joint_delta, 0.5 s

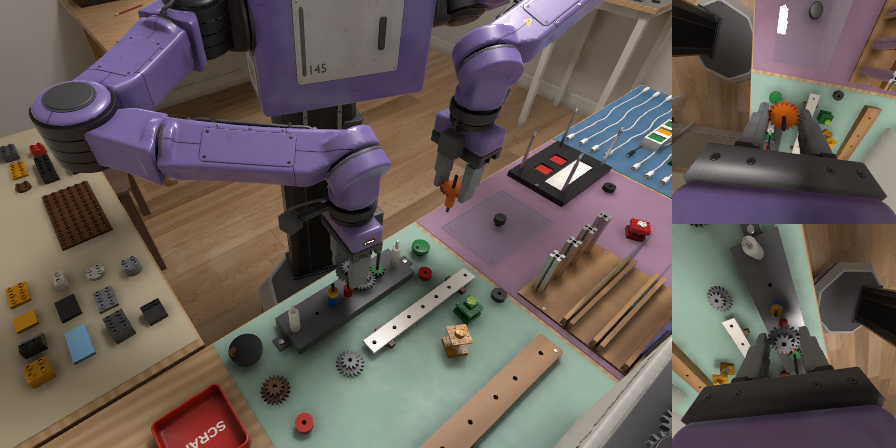R joints 83 40 87 111 -65 -103 3, 441 -105 891, 0 0 -100, -98 -19 0, 42. L joints 126 35 57 123 -47 -79 27, 387 97 965, 0 0 -100, 95 33 0, 42. Torso joints 743. Base. Camera 829 -254 1404, -67 22 -71, 31 95 0

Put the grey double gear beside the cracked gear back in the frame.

R490499496497483511494490 L500500500500500500500490 B500500500
